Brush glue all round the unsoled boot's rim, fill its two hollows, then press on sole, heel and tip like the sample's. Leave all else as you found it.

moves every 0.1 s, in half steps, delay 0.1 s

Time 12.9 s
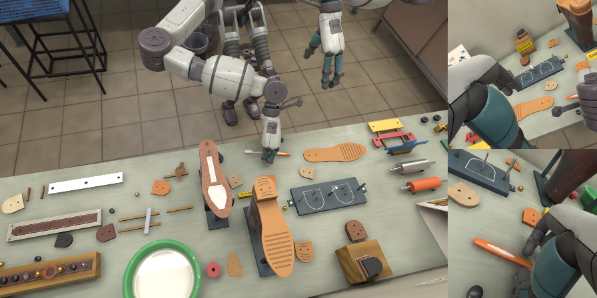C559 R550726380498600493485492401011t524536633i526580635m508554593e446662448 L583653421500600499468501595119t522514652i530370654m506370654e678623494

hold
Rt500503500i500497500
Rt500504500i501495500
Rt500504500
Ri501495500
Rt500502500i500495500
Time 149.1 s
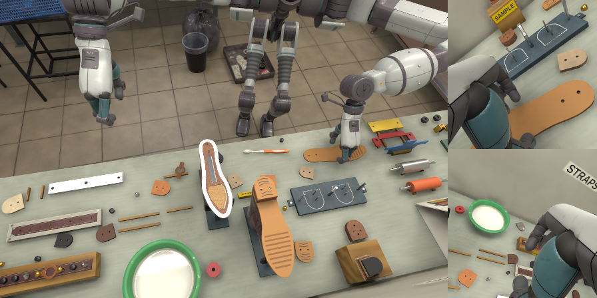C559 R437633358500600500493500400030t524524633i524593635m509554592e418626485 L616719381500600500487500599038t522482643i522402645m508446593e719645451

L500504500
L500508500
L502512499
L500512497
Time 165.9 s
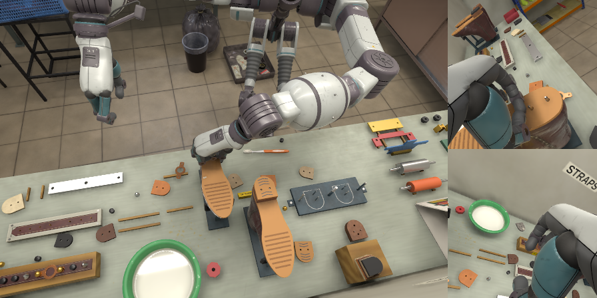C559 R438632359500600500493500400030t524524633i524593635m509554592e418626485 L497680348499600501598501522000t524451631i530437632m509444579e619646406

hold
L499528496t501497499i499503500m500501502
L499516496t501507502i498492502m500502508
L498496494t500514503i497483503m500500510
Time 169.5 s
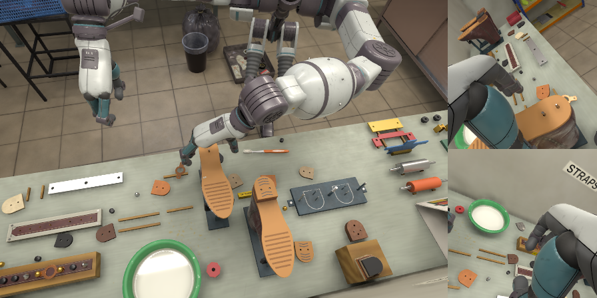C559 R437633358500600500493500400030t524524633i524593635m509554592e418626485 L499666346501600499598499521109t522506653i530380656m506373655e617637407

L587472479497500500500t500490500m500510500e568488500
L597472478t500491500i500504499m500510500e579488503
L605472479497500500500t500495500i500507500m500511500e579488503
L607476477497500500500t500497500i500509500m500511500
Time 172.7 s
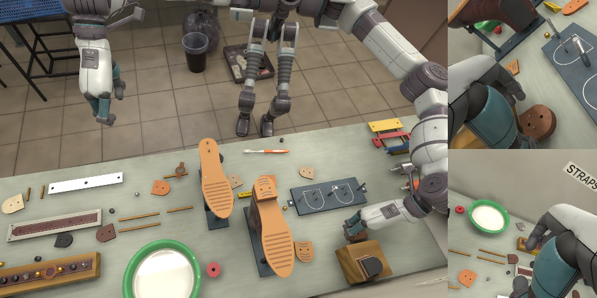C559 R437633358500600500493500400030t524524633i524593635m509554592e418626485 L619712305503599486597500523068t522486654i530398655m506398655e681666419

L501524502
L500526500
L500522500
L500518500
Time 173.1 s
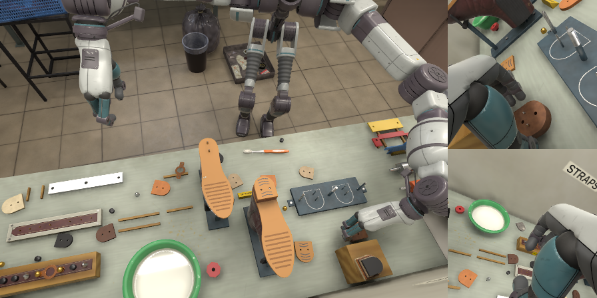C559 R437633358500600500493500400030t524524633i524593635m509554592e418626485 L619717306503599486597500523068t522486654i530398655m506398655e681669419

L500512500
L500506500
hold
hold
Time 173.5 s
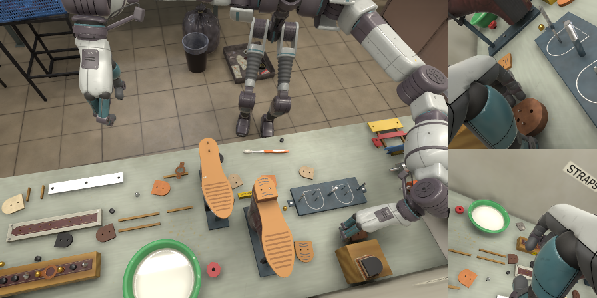C559 R437633358500600500493500400030t524524633i524593635m509554592e418626485 L619720305503599486597500523068t522486654i530398655m506398655e681670420

Lt500499500i500502500m500502500
Lt500495500i500505500m500505500
Lm500505500
Li500505500m500505500
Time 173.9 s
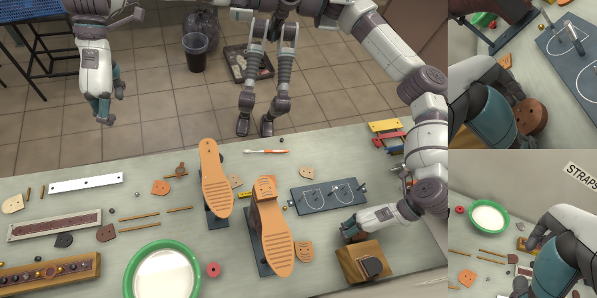C559 R437633358500600500493500400030t524524633i524593635m509554592e418626485 L619720306503599486597500523066t522485654i530399655m506399655e681670420

Lt500496500i500505500m500505500
Li500505500m500505500
Lt500501500i500505500m500505500
Lt500495499i500503499m500501499
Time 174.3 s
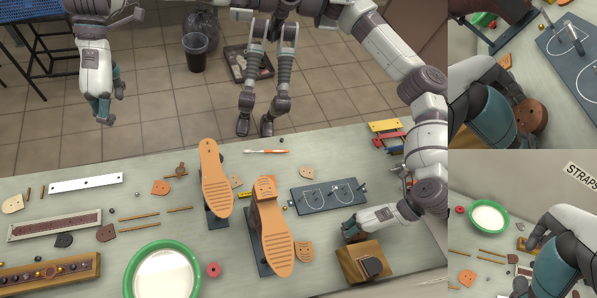C559 R437633358500600500493500400030t524524633i524593635m509554592e418626485 L619720306503599486597500523055t522481654i529405655m506405655e681670420

Lt501483497i500509498m500504498
Lt502471494i500514497m500506498
Lt502471494i500517497m500508498
Lt502471494i500519497m500511498
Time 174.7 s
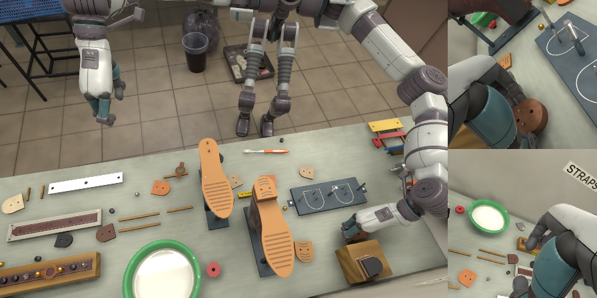C559 R437633358500600500493500400030t524524633i524593635m509554592e418626485 L619720305503599486597500523052t522479653i530407654m506406654e681670420

hold
Li500519496
hold
hold
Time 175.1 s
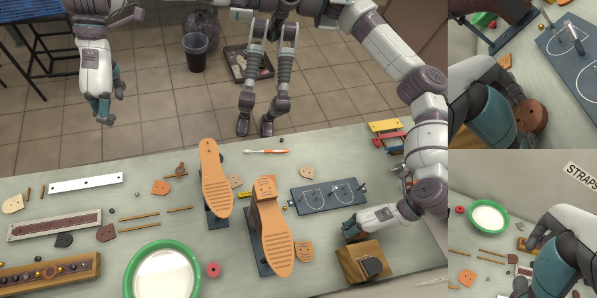C559 R437633358500600500493500400030t524524633i524593635m509554592e418626485 L619720306503599486597500523051t522479653i530407655m506407655e681670420

L500498500
L500494500
L502490499
L502486499
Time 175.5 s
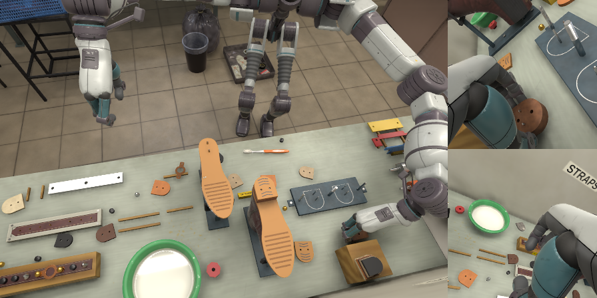C559 R437633358500600500493500400030t524524633i524593635m509554592e418626485 L619720305503599486597500523051t522479653i530408655m506407655e681670420

L502480499e500480497
L500474500e500480497
L500472500
L500482500
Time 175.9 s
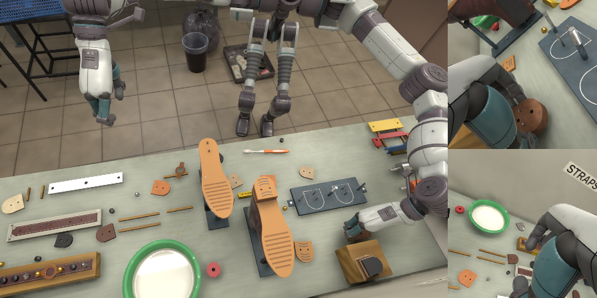C559 R437633358500600500493500400030t524524633i524593635m509554592e418626485 L619717305503599486597500523051t522479653i530408655m506407655e681667419

L500492500
L500498500
hold
hold
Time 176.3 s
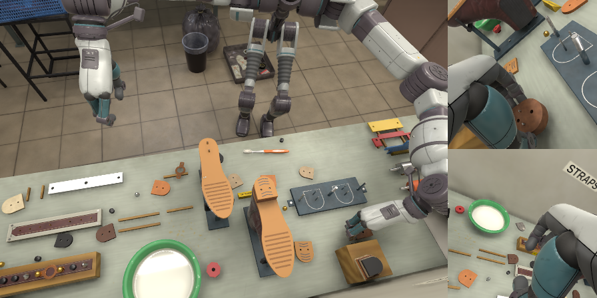C559 R437633358500600500493500400030t524524633i524593635m509554592e418626485 L619713305503599486597500523051t522479653i530408655m506407655e681666419

L491490505
L481480511
L466468519
L451456529
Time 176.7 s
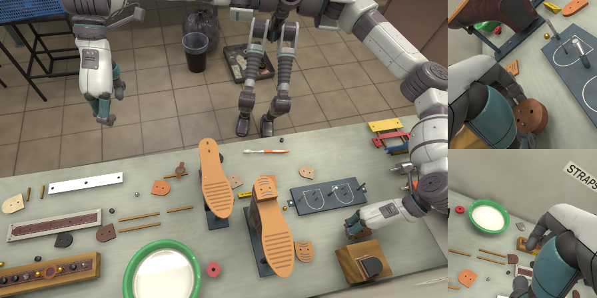C559 R437633358500600500493500400030t524524633i524593635m509554592e418626485 L618711306503599486597500523051t522479653i530408655m506407655e682666419

L436446539500502500500e507474502
L428440545e506468500
L425440551
L423442552
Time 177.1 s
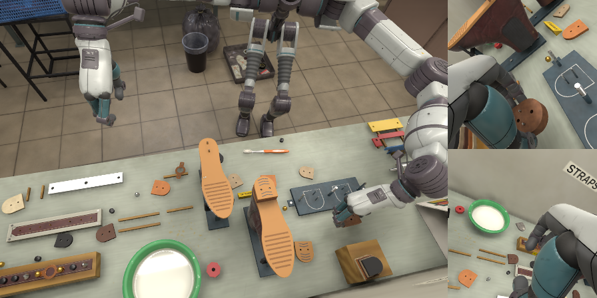C559 R437633358500600500493500400030t524524633i524593635m509554592e418626485 L605701314504599486598500522051t522479653i530408655m506407655e683661420

L423444555503502500500
L424444559e492470497
L428446564e497468500
L430444565e497470500
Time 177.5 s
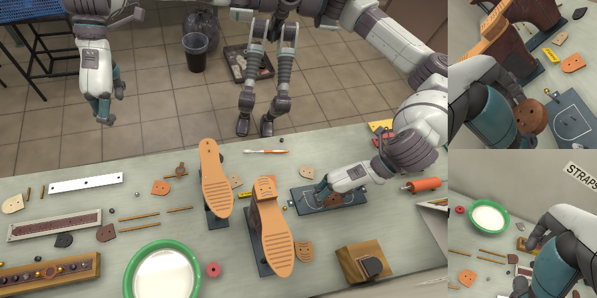C559 R437633358500600500493500400030t524524633i524593635m509554592e418626485 L588689326504599487598499521051t522479653i530408655m506407655e682655419

L429450568e492476497
L428452567501502502500e489474496
L423456563e481474493
L419458559e467474486
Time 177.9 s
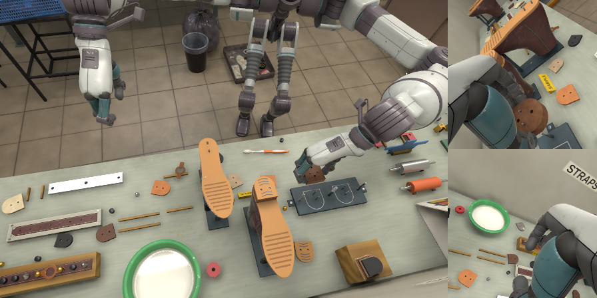C559 R437633358500600500493500400030t524524633i524593635m509554592e418626485 L573678340504599487598499521051t522479653i530408655m506407655e681649419

L412464551e456474482
L406466541501502502500e446474480
L401470532e436478478
L397472524e424478475
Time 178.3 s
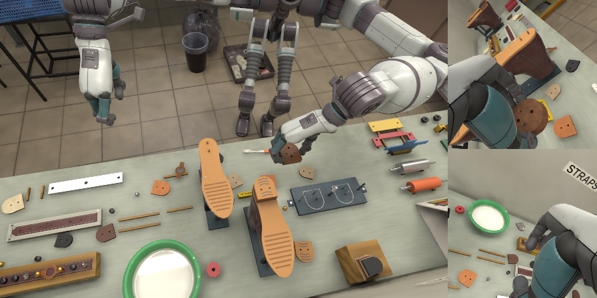C559 R437633358500600500493500400030t524524633i524593635m509554592e418626485 L554670351503599487598500520051t522479653i530408655m506407655e672643415

L395474519e418474478
L394478514e415478480
L393480510500502503500e408482481
L392486508e406482485
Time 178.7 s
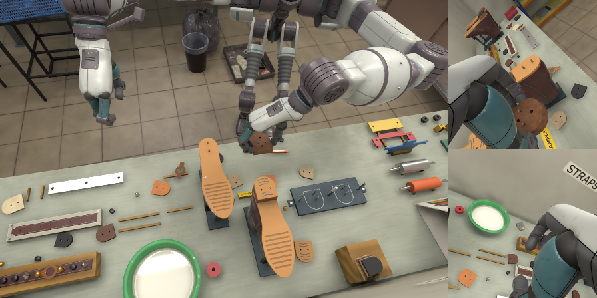C559 R437633358500600500493500400030t524524633i524593635m509554592e418626485 L531664355503599488598500520051t522479653i530408655m506407655e654638410

L392490506e404482490
L396500504e407492493
L410506503e421496497
L428512501
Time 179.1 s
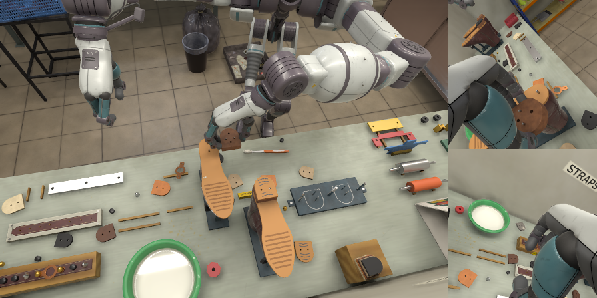C559 R437633358500600500493500400030t524524633i524593635m509554592e418626485 L511662356502599489598500519051t522479653i530408655m506407655e633635408

L450516500
L472516501
L489510499
hold
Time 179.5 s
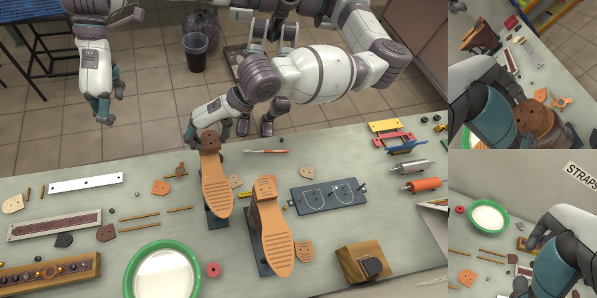C559 R437633358500600500493500400030t524524633i524593635m509554592e418626485 L496665356502599488598500519051t522479653i530408655m506407655e623636407

L500500500
hold
hold
L499502498
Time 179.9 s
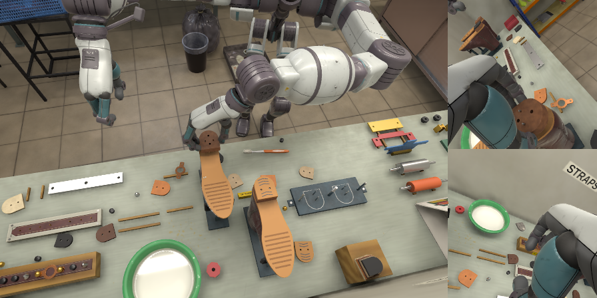C559 R437633358500600500493500400030t524524633i524593635m509554592e418626485 L496666356502599488598501519051t522479653i530408655m506407655e622636407

L497506497
L497508497
L499510498
L500510500
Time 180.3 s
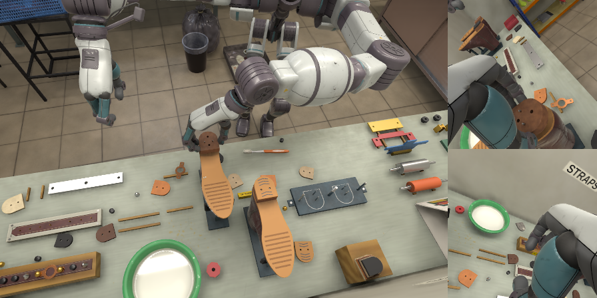C559 R437633358500600500493500400030t524524633i524593635m509554592e418626485 L495667356502599488598501519051t522479653i530408655m506407655e622637407

L500510500
L500508500
L500508500
L501508502
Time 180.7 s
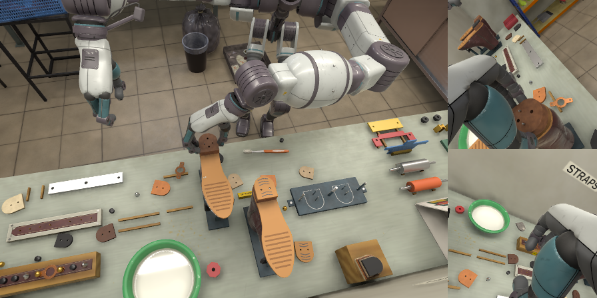C559 R437633358500600500493500400030t524524633i524593635m509554592e418626485 L495669356502599488598501519051t522479653i530408655m506407655e622638407

L501510502
L500510500
L500508500
L500500500
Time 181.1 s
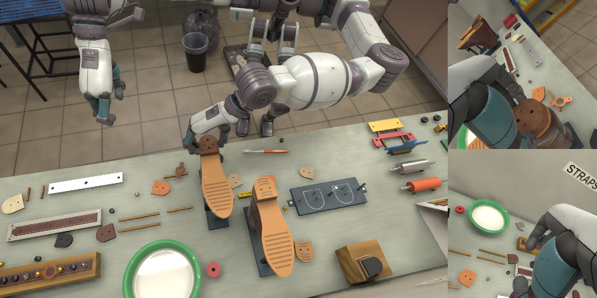C559 R437633358500600500493500400030t524524633i524593635m509554592e418626485 L495671356501599488598501519051t522479653i530408654m506407654e623639407

hold
hold
hold
hold
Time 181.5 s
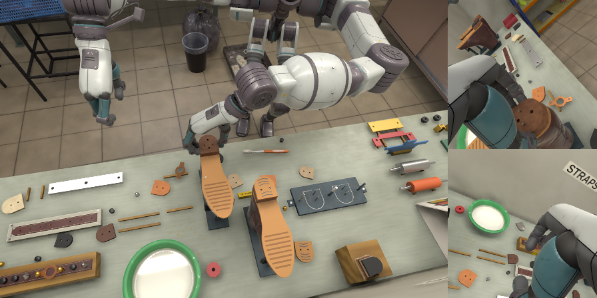C559 R437633358500600500493500400030t524524633i524593635m509554592e418626485 L495671356501599488598501519051t522479653i530408654m506407655e623639407

hold
L500502500
L500506500
L500512500
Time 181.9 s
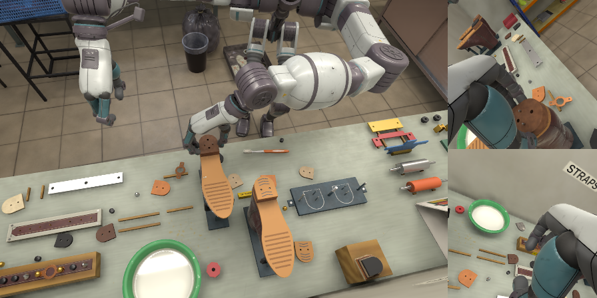C559 R437633358500600500493500400030t524524633i524593635m509554592e418626485 L495671356501599488598501519051t522479653i530408654m506407655e623639407

L500518500t504471494i499518496
L500524500
L502528499
L500534497t502471494
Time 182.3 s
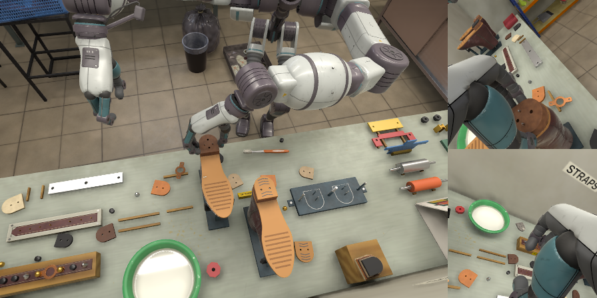C559 R437633358500600500493500400030t524524633i524593635m509554592e418626485 L495671356501599487598501519051t521479653i529408654m506407654e623640407

L500540497
L500542497
L499538496
L500538494
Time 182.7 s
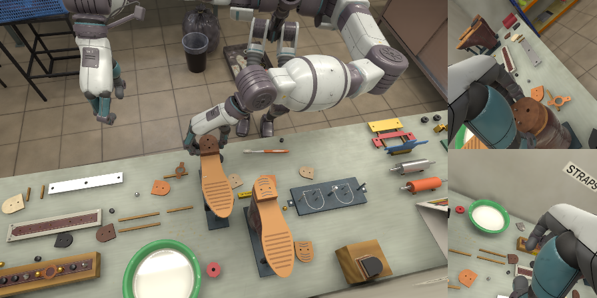C559 R437633358500600500493500400030t524524633i524593635m509554592e418626485 L495673356501599487598502519051t520479653i529408654m505407654e623642406

L500542494
L500542494
L500546494
L500548494
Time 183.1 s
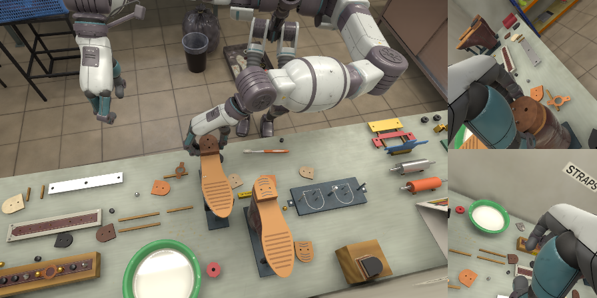C559 R438632359500600500493500400030t524524633i524593635m509554592e418626485 L495674357500599487598502519051t520479653i529408654m505407654e623643406

L500550494
L501548492
L501546492
hold
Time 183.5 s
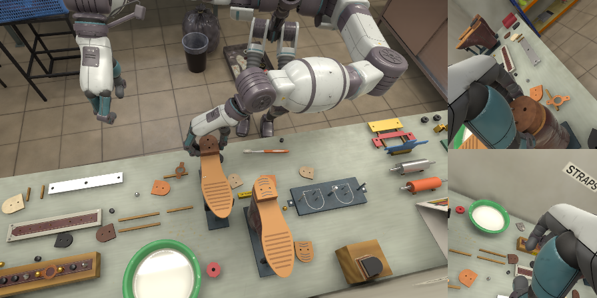C559 R438632359500600500493500400030t524524633i524593635m509554592e418626485 L495675357500599487598502519051t519479653i529408654m505407654e624643406

hold
hold
L498504494500500500500
hold
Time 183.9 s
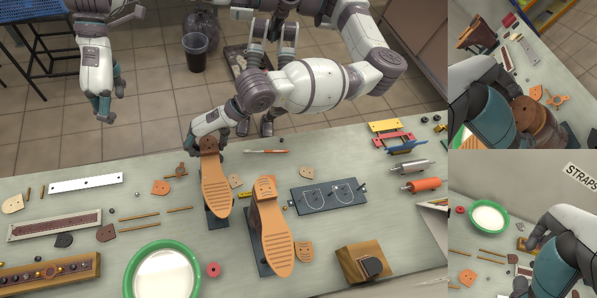C559 R438632359500600500493500400030t524524633i524593635m509554592e418626485 L495676357501599487598502519051t519479653i529408654m505407654e623644406

hold
hold
hold
hold
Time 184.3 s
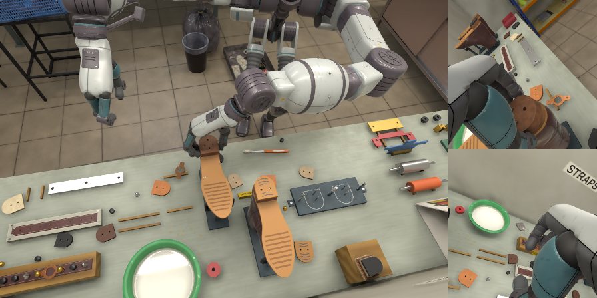C559 R437633358500600500493500400030t524524633i524593635m509554592e418626485 L495675356501599487598502519051t521479653i529408654m506408654e624643406

L499502498
hold
hold
hold
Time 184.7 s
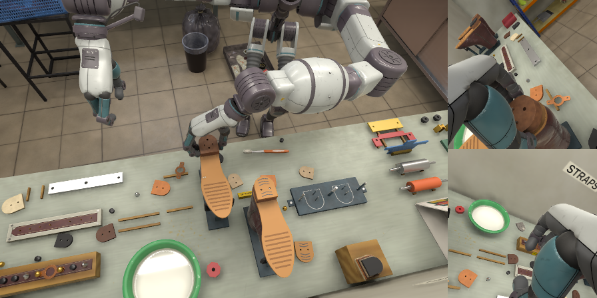C559 R437633358500600500493500400030t524524633i524593635m509554592e418626485 L495675356501599487598502519051t521479653i529408654m506408654e623643406

hold
L500500500
hold
L499502498
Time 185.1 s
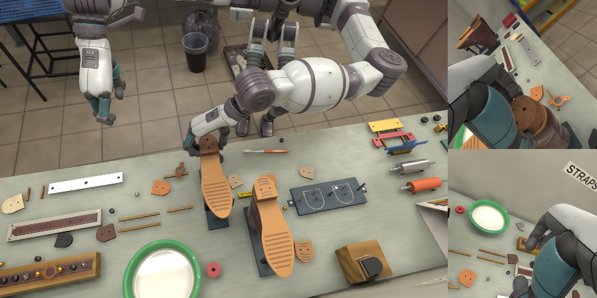C559 R437633358500600500493500400030t524524633i524593635m509554592e418626485 L495675356501599487598502519051t521479653i529408654m506408654e623643406

hold
Lt501481497i500511498m500506498
Lt500495500i500503500m500501500
Lt500501500i500499500m500499500
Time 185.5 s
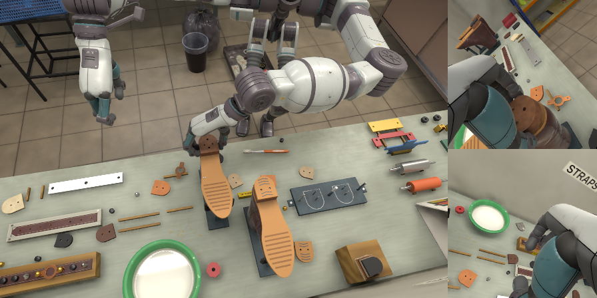C559 R437633358500600500493500400030t524524633i524593635m509554592e418626485 L495675356501599487598502519051t521479653i529408654m506408654e623643406

hold
Li500499500m500499500
Lt501500500i500499500m500499500
Lt500503500i500497500m500496500
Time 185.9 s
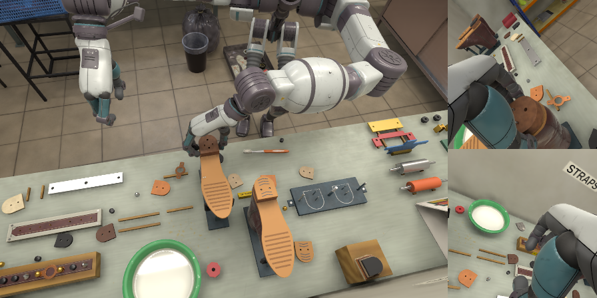C559 R437633358500600500493500400030t524524633i524593635m509554592e418626485 L495675356501599487598502519055t520482653i529406654m506406654e623643406

Lt501507500i500492500m500491500
L500502500t501508500i501490500m500491500
Lt501504500i501494500m500495500
Lt500501500
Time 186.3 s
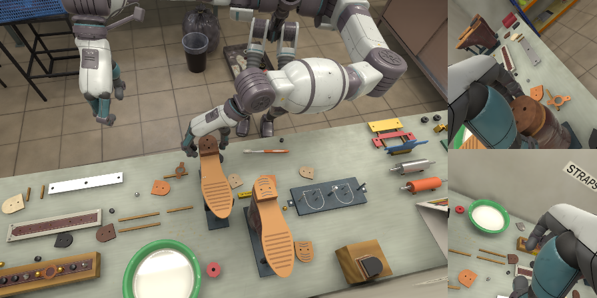C559 R437633358500600500493500400030t524524633i524593635m509554592e418626485 L495675356501599487598502519066t521486653i529400654m505400655e623643406

Lt500499500
hold
Lt500499500
hold
